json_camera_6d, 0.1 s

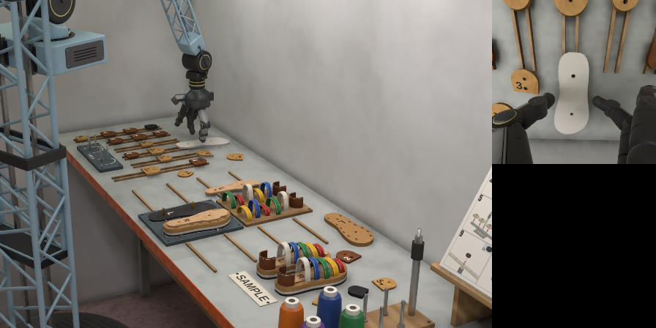R -181 -115 2950, -2 93 36, -46 -33 83, 67, tips 0 -47 173, 30 119 162, 0 44 175, -30 124 157. Base. Camera 1020, 1 -93 -36
{"arm": {"position": [-0.181, -0.115, 2.950], "rotation": [-0.889, 0.149, -0.433, -0.458, -0.326, 0.827], "gripper": 0.067, "thumb": [0.000, -0.047, 0.173], "index": [0.030, 0.119, 0.162], "middle": [0.000, 0.044, 0.175], "ring": [-0.030, 0.124, 0.157]}, "base": [0.000, 0.000, 0.000]}

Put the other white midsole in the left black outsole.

{"arm": {"position": [-0.181, -0.114, 2.951], "rotation": [-0.889, 0.155, -0.431, -0.458, -0.331, 0.825], "gripper": 0.067, "thumb": [0.000, -0.047, 0.172], "index": [0.030, 0.124, 0.157], "middle": [0.000, 0.045, 0.175], "ring": [-0.030, 0.124, 0.157]}, "base": [0.000, 0.000, 0.000]}
